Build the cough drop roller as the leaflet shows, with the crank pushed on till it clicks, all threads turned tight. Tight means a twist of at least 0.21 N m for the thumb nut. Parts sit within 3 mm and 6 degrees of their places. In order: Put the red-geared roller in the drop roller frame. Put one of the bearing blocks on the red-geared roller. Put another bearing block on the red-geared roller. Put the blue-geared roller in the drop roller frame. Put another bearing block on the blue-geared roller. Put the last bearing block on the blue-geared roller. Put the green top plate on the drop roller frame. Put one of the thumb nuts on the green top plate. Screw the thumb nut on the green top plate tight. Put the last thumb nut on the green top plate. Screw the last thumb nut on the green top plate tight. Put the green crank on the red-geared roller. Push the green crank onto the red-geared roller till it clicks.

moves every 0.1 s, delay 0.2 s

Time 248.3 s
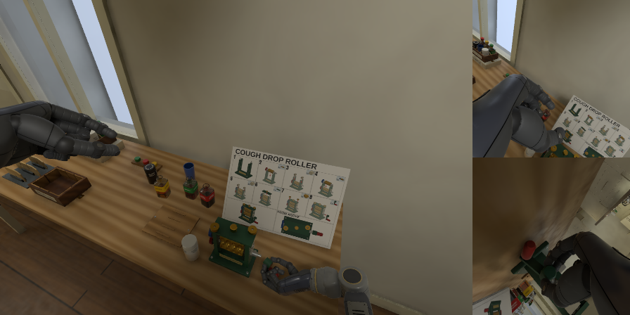C538 R524672334444520580431543442021t515529624i524565625m506565625r491540566l479539559e548637237 L449544319572557538547500412019t515477624i515430626m506456574r490460566l479461559e375575271

Rt508552467i496471487m499474485
R501498499t508549467i496470486m499474485r500500497l501500497
R501495499t509547469m499473485r500500497
R501493499t508542473i495470486m500475486l501501498
R501492499t507537479i495475490m500478489r500500497l500500498
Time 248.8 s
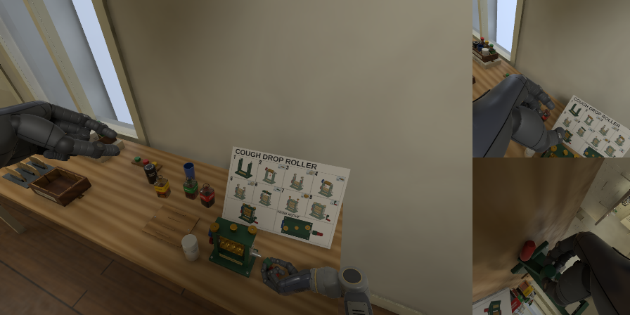C538 R524671334444520580431543441013t514536622i525565625m505563624r490540562l479539556e548637237 L449544319572557538547500412019t515477624i515430626m506456574r490460566l479461559e375575271

R500493499t506531484i495479492m499482491l500500498
R500496498t505524490i496483494m500485493r500501497l500500498
Rt504517494i497486496m501489495r500501497l500501498
Rt502510497i498490497m500493497l500501498
Rt501508498i498491498m500495498r500501498
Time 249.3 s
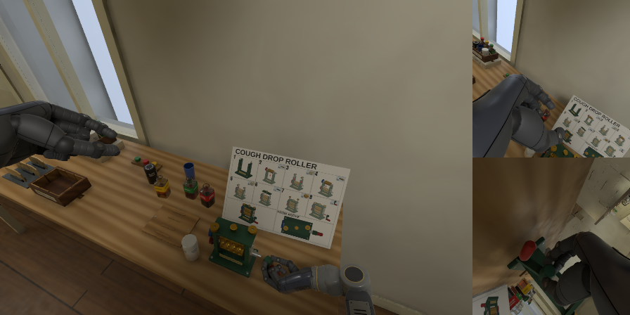C538 R524669333444520580431543442015t516534623i524565625m506563625r490540558l479540553e548637236 L449544319572557538547500412019t515477624i515430626m506456574r490460566l479461559e375575271

R501500500500498501500t500508498l500501499
R501500501499495502500t501514495i498488496m500493497r500502499
R502499502497491503500t502520492i498487495m500491496
R501499502496487503500t502522492i498486495l500501500
R501499503496485504500t503525490i497485495m500489495r499501500
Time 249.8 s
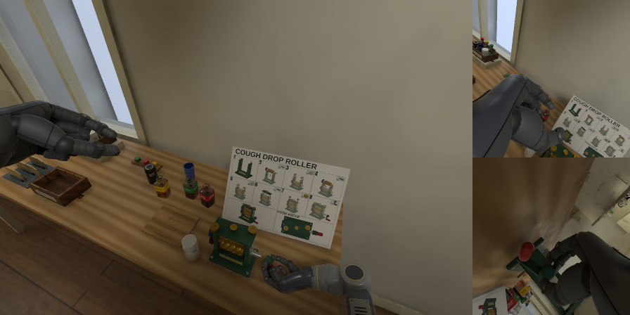C538 R524669334439520577433540437016t516532623i524564625m506562624r490542556l478541551e551637241 L449544319572557538547500412019t515477624i515430626m506456574r490460566l479461559e375575271

R502499503496485505500t503527489i497483494m500487494e521495532
R502499503496485505500m500488494
R502499503496484504500t503525490i497484494
R500499502497485504500t503523491i497486495m499489495
R501499502497489503500t502520493i497487496m499491496
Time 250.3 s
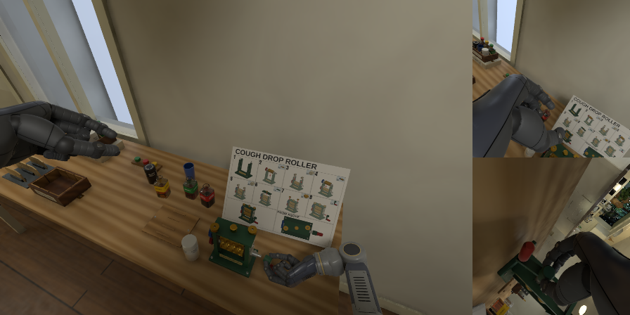C538 R524669335419519555451530418015t515533623i525563625m507562624r490543556l478542551e561634259 L449544319572557538547500412019t515477624i515430626m506456574r490460566l479461559e375575271

R501499501498492502500t502518494i497488496
R500499501499494501500t502517494m500492496
R500499500499496501500t502516495i498489496m500493497
Rt502515495
Rt502518494i498488496m500492497
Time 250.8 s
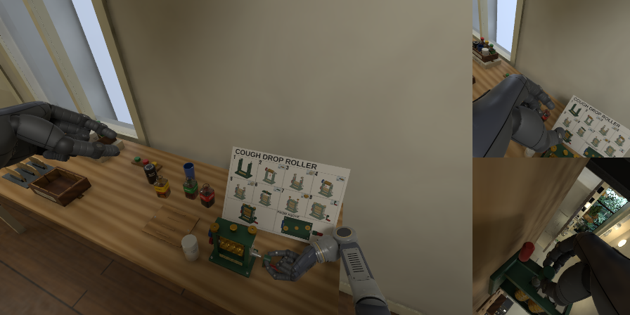C538 R523669335409517538466524409015t515532623i524564625m506562624r490543556l478542551e564630269 L449544319572557538547500412019t515477624i515430626m506456574r490460566l479461559e375575270

Rt503520493i498487496m500492496
Rt503522491i497486495m500490495
R500499499500501500500
R499500500500502499500t503522492
R498500500500502499500t503523491i498484494
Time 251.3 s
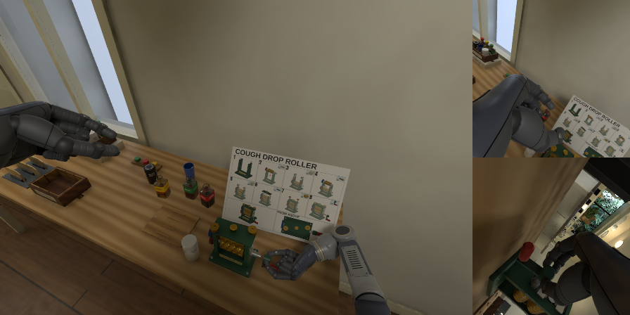C538 R523669335409517539466523409015t515533623i523564625m506562624r490543556l478542551e564630269 L449544319572557538547500412019t515477624i515430626m506456574r490460566l479461559e375575270

R497500500500502499500t503524491m500489495
R498500500500502499500t503523491i498485495m500490495
Rt503522492
Rt502521492i497486495m500491496
Rt502520493i497487495
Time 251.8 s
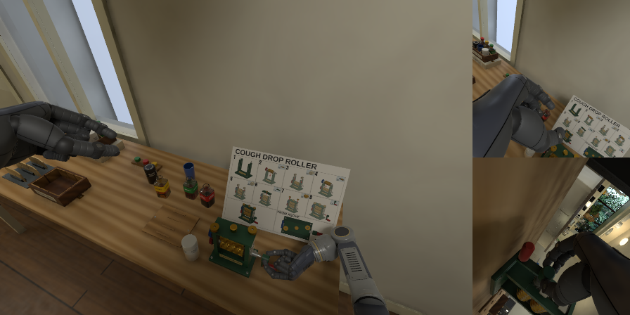C538 R522669336411519541463524410015t515533623i524564625m506562624r490543556l478542551e563631268 L449544319572557538547500412019t515477624i515430626m506456574r490460566l479461559e375575271

Rt502519493m500492496
Rt502519494i498487496
R499499499t502519493
R498499499t503521492i498486495m500491496
R498499500
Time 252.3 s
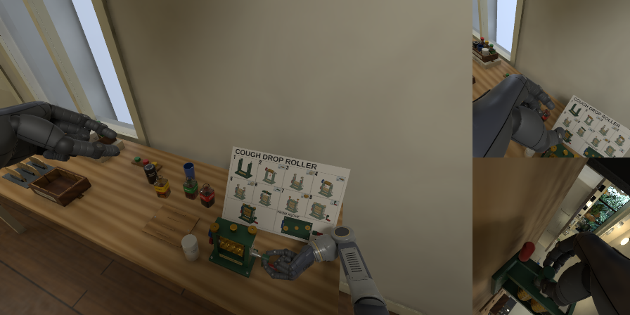C538 R522669336411519542463524410015t515532623i524564625m506562624r490543556l478542551e563631268 L449544319572557538547500412019t515477624i515430626m506456574r490460566l479461559e375575271

R498499500t502519493
hold
R499500500
R498500500t503520493
R498499500
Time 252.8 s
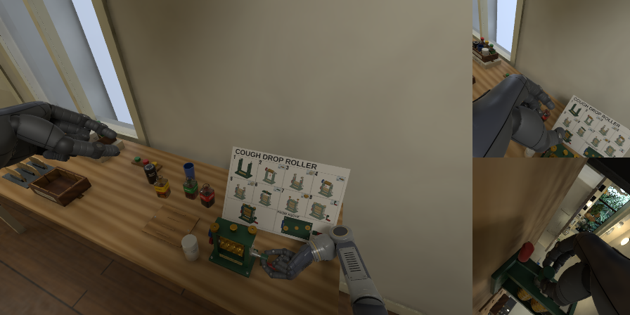C538 R521669337411519542463524410015t515532623i525563625m506562624r490543556l478542551e563631268 L449544319572557538547500412019t515477624i515430626m506456574r490460566l479461559e375575271

R498499500
hold
hold
R500499499
hold
